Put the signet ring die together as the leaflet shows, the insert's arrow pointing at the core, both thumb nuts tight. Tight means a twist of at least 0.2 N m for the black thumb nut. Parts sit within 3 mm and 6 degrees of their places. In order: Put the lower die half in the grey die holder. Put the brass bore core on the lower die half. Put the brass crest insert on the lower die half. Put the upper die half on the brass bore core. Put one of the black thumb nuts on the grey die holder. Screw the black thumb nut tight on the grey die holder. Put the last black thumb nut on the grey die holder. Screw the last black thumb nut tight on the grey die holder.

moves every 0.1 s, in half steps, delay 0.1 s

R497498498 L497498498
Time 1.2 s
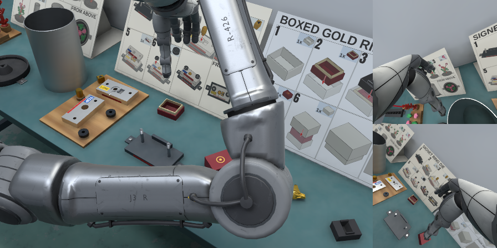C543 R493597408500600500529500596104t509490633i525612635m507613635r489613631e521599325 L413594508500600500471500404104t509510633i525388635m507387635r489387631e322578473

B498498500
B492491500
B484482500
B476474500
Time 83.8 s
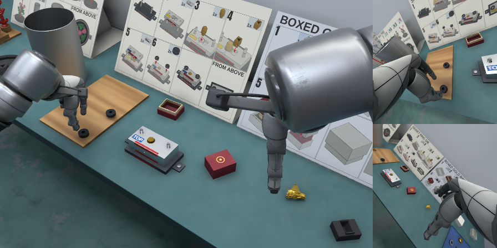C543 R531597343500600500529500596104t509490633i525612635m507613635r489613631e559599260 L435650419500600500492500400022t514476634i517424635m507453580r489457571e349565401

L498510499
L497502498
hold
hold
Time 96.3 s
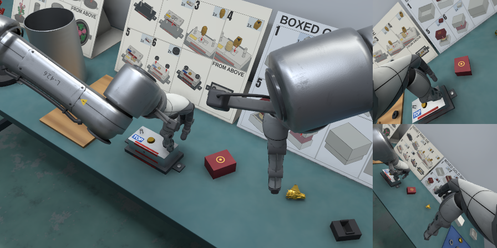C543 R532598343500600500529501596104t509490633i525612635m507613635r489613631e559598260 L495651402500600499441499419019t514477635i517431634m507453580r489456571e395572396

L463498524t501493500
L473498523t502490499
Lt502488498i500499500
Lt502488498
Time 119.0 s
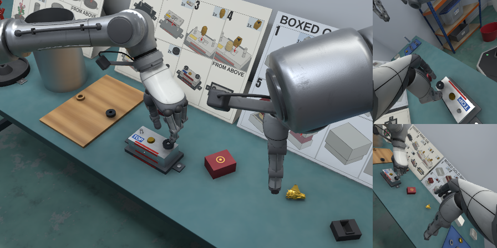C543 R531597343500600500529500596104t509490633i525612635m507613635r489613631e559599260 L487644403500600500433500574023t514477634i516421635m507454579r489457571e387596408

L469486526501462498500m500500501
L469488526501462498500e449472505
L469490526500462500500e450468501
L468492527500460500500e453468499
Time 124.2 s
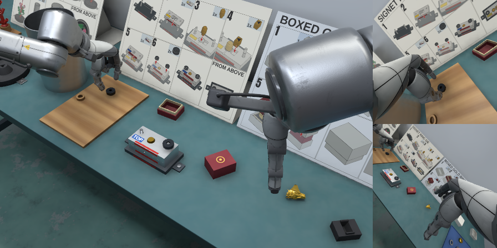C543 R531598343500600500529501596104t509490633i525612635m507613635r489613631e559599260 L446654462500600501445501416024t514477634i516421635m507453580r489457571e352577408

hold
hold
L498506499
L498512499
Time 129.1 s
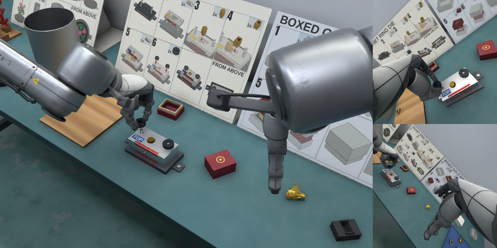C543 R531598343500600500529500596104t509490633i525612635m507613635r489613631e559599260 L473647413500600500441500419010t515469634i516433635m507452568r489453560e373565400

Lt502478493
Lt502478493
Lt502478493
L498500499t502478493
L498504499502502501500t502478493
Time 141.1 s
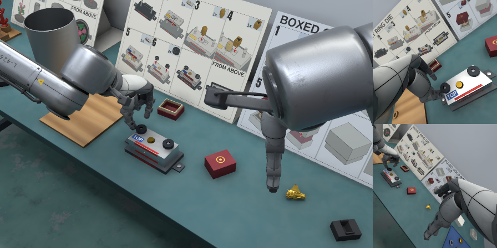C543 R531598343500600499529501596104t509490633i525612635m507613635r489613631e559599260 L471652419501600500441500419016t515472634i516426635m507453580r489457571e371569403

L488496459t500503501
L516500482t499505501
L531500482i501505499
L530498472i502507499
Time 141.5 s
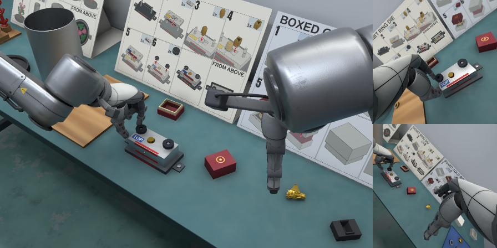C543 R531597343500600500529500596104t509490633i525612635m507613635r489613631e559599260 L468651411501600501441501419017t515470634i515420636m507453580r489457571e370567402

L523498465t500501500i502510499
L524498489i502513499
L538498536i501513498e534512498
L534500558i500504499
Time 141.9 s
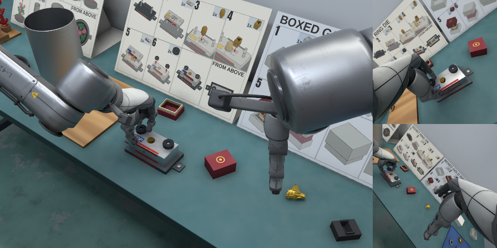C543 R532597342500600500529500596104t509490633i525612635m507613635r489613631e559599260 L474651407500600501441501419016t515472634i517426635m507453580r489457571e376567401

L505500537i499498500
L476498518i499496501
L464498522
L467500526t502492499i500498500
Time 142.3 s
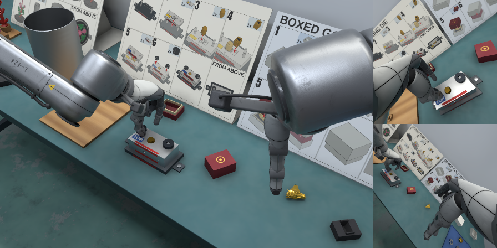C543 R532598342499600500529501596104t509490633i525612635m507613635r489613631e559599260 L478651414500600500441500419020t514477635i517429635m507453580r489457571e377569401

Lt502488499i500499500
L496498507t503486498
Lt502487498
Lt503486498
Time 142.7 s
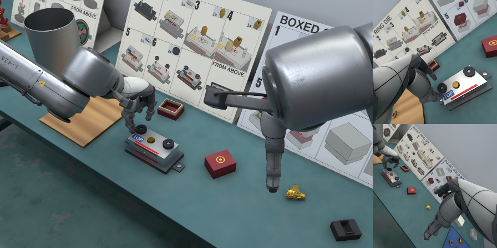C543 R531597343500600499529501596104t509490633i525612635m507613635r489613631e559599260 L473652418500600500441500419023t514479635i517426635m507453580r489457571e373569402

Lt503485498
L498498506t503484497
L493498515t503483497
L477496492t503483497
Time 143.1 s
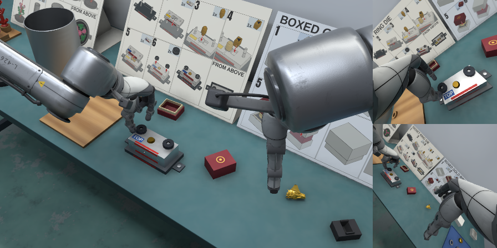C543 R531597343500600500529500596104t509490633i525612635m507613635r489613631e559599260 L472652418500600500441500419021t514478635i517426635m507453580r489457571e373569402

L456496453t503485497e470482495
L466496442
L495496463t500503501
L522498481t498510502
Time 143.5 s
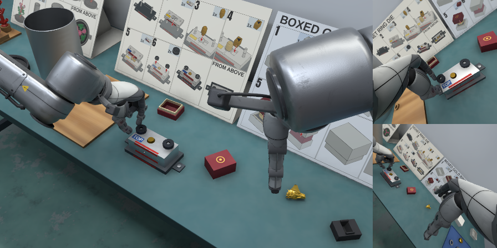C543 R532598343499600500529501596104t509490633i525612635m507613635r489613631e559599260 L467652413501600500441501420005t517461632i517426635m507453580r489457571e368567402

L531500477t498511502i501505499
L528498471t499508501i502508499
L519498467t499504501i502511499
L524498499i502514499
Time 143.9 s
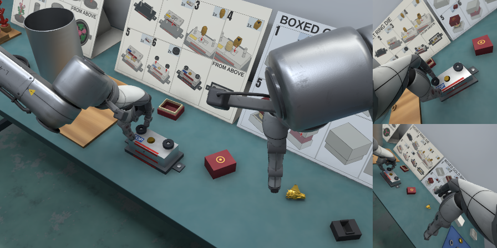C543 R532598343500600499529501596104t509490633i525612635m507613635r489613631e559599260 L472652409500600500441501419019t515471634i515417636m507453580r489457571e373567401

L540498545i501513498e536516499
L529500554i500503499e525514502
L499500531i499497500
L475498517i499495501
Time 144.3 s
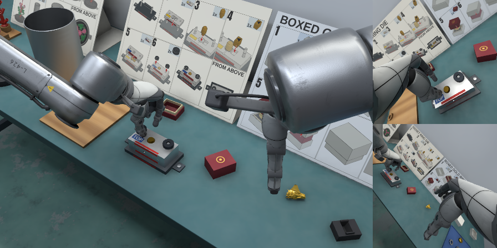C543 R531598343500600500529500596104t509490633i525612635m507613635r489613631e559599260 L479652414500600500441500419017t514476635i517431634m507453580r489457571e379569401

L463498524t501494499
L465500532t502491499
L475500532t502487498
L472498496t503486498
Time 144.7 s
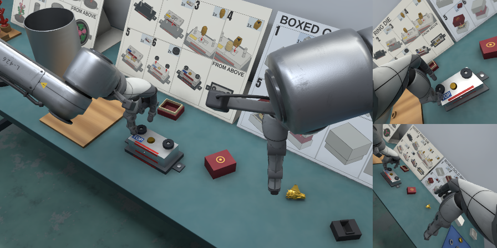C543 R531597342500600500529500596104t509490633i525612635m507613635r489613631e559598260 L473651417500600500441500419025t513481635i516427635m507453580r489457571e373569402

L456496450t502489498e469484497
L464496441t501497500
L494496465t499503501
L521500482t499505501
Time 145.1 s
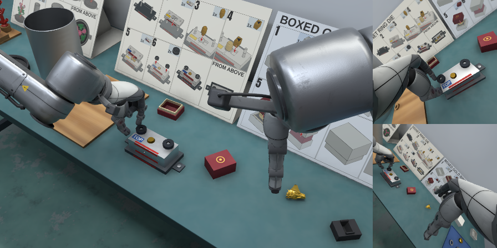C543 R531597343500600500529500596104t509490633i525612635m507613635r489613631e559599260 L467651412501600501441501419012t516467633i516425636m507453580r489457571e368567402

L531502477
L529500469t500503500i502507499
L522498466i503511498
L524498499i502513498
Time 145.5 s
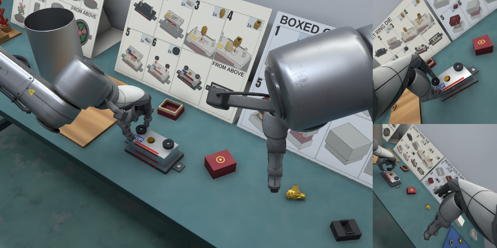C543 R532598343500600499529501596104t509490633i525612635m507613635r489613631e559599260 L472652409500600500441501419020t515472634i515417636m507453580r489457571e373567401

L540498545i501511498e534514498
L529500554i499501500
L501500532i499497501
L475496517
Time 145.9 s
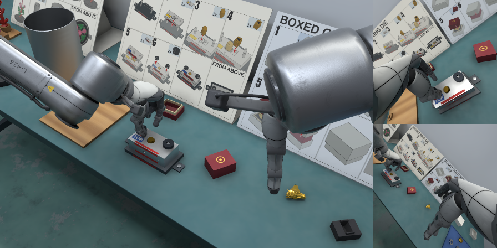C543 R531597342500600500529500596104t509490633i525612635m507613635r489613631e559599260 L478651413500600500441500419015t515473634i517430634m507453580r489457571e379569401

L460498525t501495500
L462500533t502492499
L474504533t502488499i500499500
L482502510t502487499
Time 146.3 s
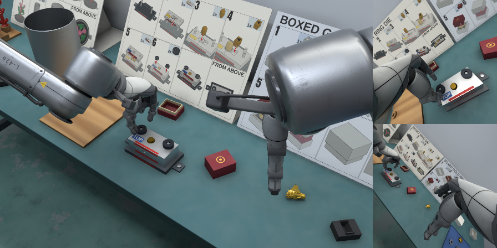C543 R531597342500600500529500596104t509490633i525612635m507613635r489613631e559598260 L473651417500600500441500419024t513480635i517427635m507453580r489457571e373569402

L479498482t502490499
L489496465t500499500e499488494
L509496463
L517500473t499504500
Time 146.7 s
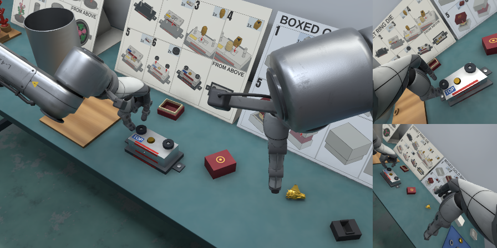C543 R531597343500600500529500596104t509490633i525612635m507613635r489613631e559599260 L470651416501600500441501419012t516468634i517426635m507453580r489457571e370569402

Lt499503500
Lt500503500
Lt500501500
hold
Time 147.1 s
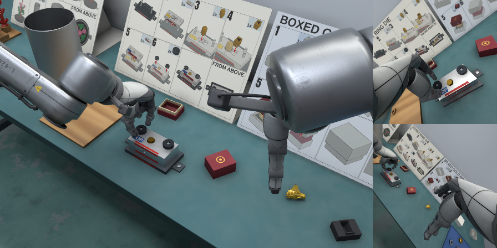C543 R531598343500600500529501596104t509490633i525612635m507613635r489613631e559599260 L473652413500600500441501419016t515472634i517426635m507453580r489457571e373568401

L497498498500496500500
L497500498500490500500
L498500499500488500500
L499500497500490500500
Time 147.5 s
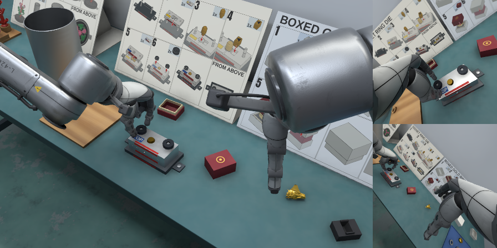C543 R531597343500600500529500596104t509490633i525612635m507613635r489613631e559599260 L472652413500600500444500417017t515473634i517426635m507453580r489457571e374568401

L498498499500492500500
hold
hold
L497498498
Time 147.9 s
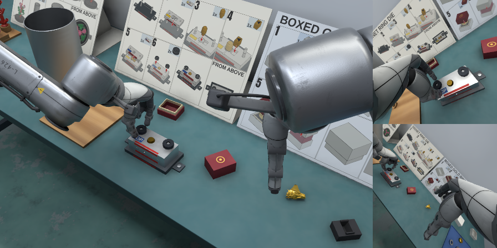C543 R531597343500600500529500596104t509490633i525612635m507613635r489613631e559599260 L473652413500600500448500414017t515473634i517426635m507453580r489457571e375568401

Lt501497500i500504500
Lt501496500i500505500
hold
Lt501497500i500505500
Lt500498500i500504499
Lt501484495i502517494m500500498r500500498
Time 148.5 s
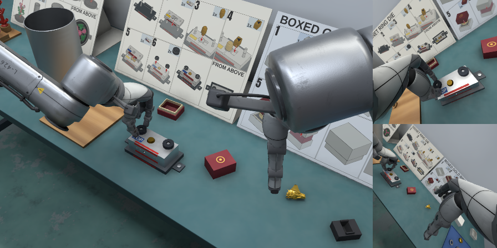C543 R531597343500600500529500596104t509490633i525612635m507613635r489613631e559599260 L473652413500600500448500414012t515470634i517430636m507453580r489457571e375568401

Lt503471489i505530487m500500496r500500497
Lt504464484i507535483r500500497
Lt503465485i506534484m500500497r500500497
Lt504465485i506535483m500500497r500500497
Lt504466485m500500497r500500497
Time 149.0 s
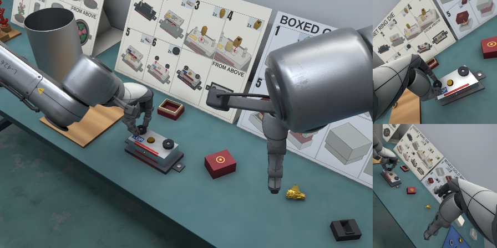C543 R531597343500600500529500596104t509490633i525612635m507613635r489613631e559599260 L472652413500600500448500414008t516467633i517432635m507453575r489457567e375568401

Lt504465485m500500497r500500497
Lt504465485m500500497r500499497
L498498499500510500500t504465485m500500497r500499497
L498498499500524500500t504465485m500500497
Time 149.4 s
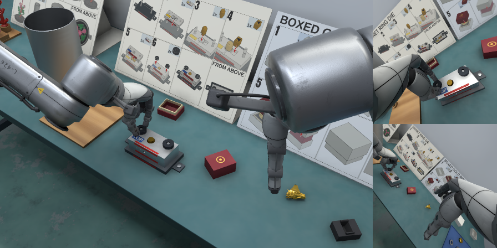C543 R531597343500600500529500596104t509490633i525612635m507613635r489613631e559599260 L472652413500600500448500415008t516467634i517432635m507453572r489456563e375568401

L497498498500532500500t504465485m500499497r500499498
L497498498501534498500t504465485e476508508
L498498499501536498500t504466485m500499499r500499499
L498498499498536499500t504465485m500499499r500498499
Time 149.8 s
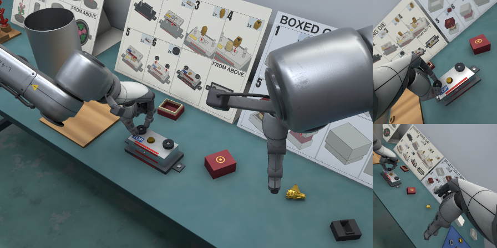C543 R531598343500600500529501596104t509490633i525612635m507613635r489613631e559599260 L472652413500600501430501428009t516467634i517432635m507452568r489455561e371569402

L497498498498534499500t504465485
L497498498500534500500t504465485
L497498498500534500500t503466485
L497496498498534499500t503466485
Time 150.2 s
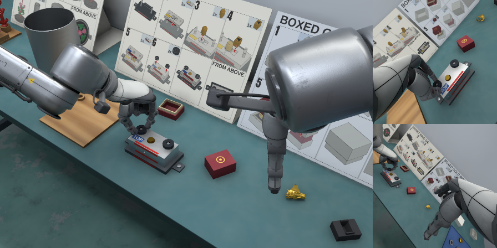C543 R531597343500600500529500596104t509490633i525612635m507613635r489613631e559599260 L472652413500600500416500445009t516467634i517432635m507451567r489453560e366570404

L497498498498536499500t503466485e497494498
L497498498500536500500t503466485
L498498496500534500500t503466485
L497498498500534500500t503466485
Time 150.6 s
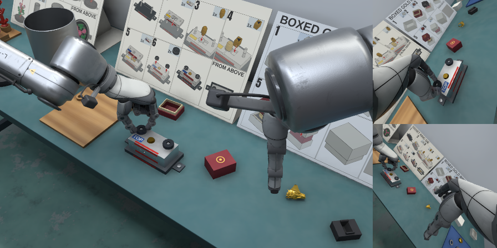C543 R531597343500600500529500596104t509490633i525612635m507613635r489613631e559599260 L472652413500600500404500471009t516467633i517431635m507451567r489453560e365569403

L498498499501526498500t503466485
Lt503466485
Lt503466485
Lt503466485
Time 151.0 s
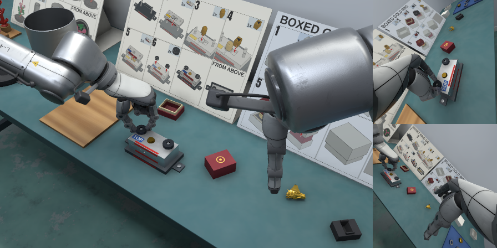C543 R531597343500600500529500596104t509490633i525612635m507613635r489613631e559599260 L472652413501600500401501484009t516467633i516431635m507451567r489453560e364569403

Lt502469488i506533486
Lt501485495i503515495
Lt500500499i501500500
Lt500501500i500499500
hold
Lt500499500i500500499
L497498498t500501500i500499500
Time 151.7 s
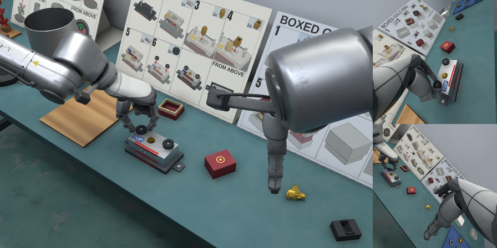C543 R531598343500600500529500596104t509490633i525612635m507613635r489613631e559599260 L473652413501600500401501484013t515470634i516429635m507451567r489453560e365569403

Lt500502500i500497500
Lt500503499i500496500
Lt500502500i500498500
Lm500501505r500502505
Lm500502508r500503507
Lm500502508r500503507
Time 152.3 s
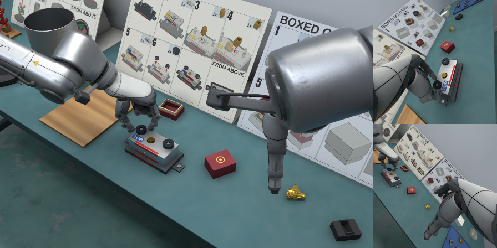C543 R531597343500600500529500596104t509490633i525612635m507613635r489613631e559599260 L473652413501600500401501485018t515473633i516426635m507452568r489454561e364569403

Lm500502505r500501506
Lm500501504
L497492498t500504500i500497500m500500502r500500503
L495476497t499506500i500494500m500499502
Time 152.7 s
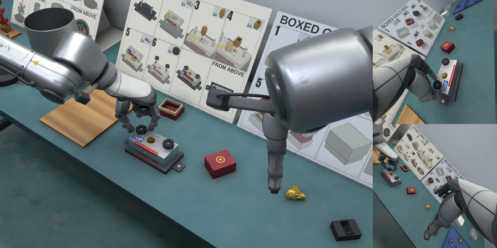C543 R531597343500600500529500596104t509490633i525612635m507613635r489613631e559599260 L472652413501600500401501485016t515473634i516426635m507455577r489456570e364569403

L488454492m500499502e493474486
L474434481499500502500e475460479
L461420472m500499502e459456476
L449414465e446456473
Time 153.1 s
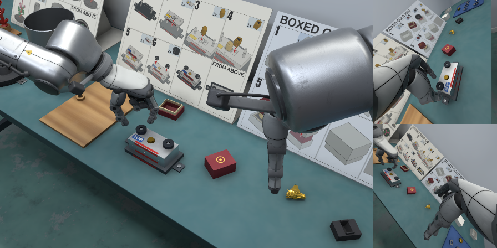C543 R531598343500600500529501596104t509490633i525612635m507613635r489613631e559599260 L470644412501600500401501484025t514478634i516420635m507454579r489456571e361564401

L446416463e440462471
L447424464e445468472
L456436469e453476477
L466450476e466482483
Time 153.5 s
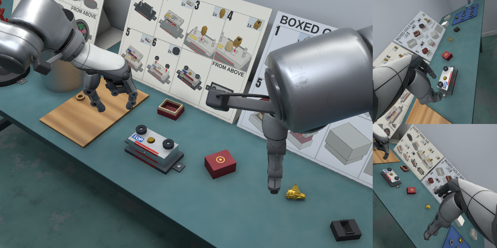C543 R531597343500600500529500596104t509490633i525612635m507613635r489613631e559599260 L460627404501600500401501484026t514479634i516420635m507453580r489456571e349555394

L475466484e476490489
L487482491e492496495
hold
hold
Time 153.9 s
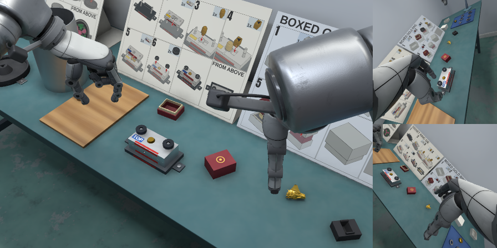C543 R531598343500600500529500596104t509490633i525612635m507613635r489613631e559599260 L455619401500600500401500485026t514479634i516420635m507453580r489456571e343552391

hold
hold
L497498498
hold
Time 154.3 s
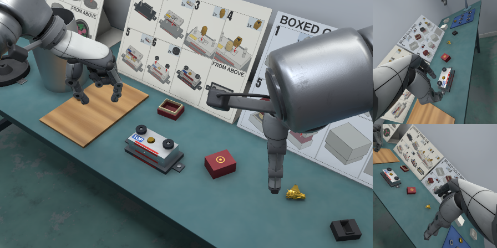C543 R531598343500600500529500596104t509490633i525612635m507613635r489613631e559599260 L455619401500600500401500485026t514479634i516420635m507453580r489456571e343552391

hold
hold
hold
hold
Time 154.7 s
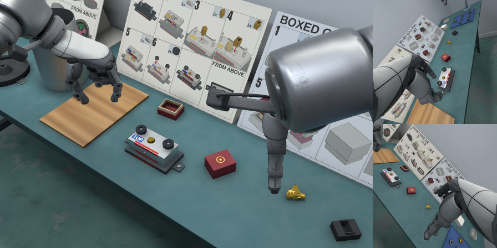C543 R531597343500600500529500596104t509490633i525612635m507613635r489613631e559599260 L455619401500600500401500485026t514479634i516420635m507453580r489456571e343552391

hold
hold
hold
hold
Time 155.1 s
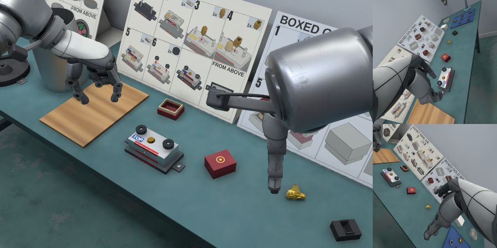C543 R531597343500600500529500596104t509490633i525612635m507613635r489613631e559599260 L455619401500600500401500485026t514479634i516420635m507453580r489456571e343552391

done
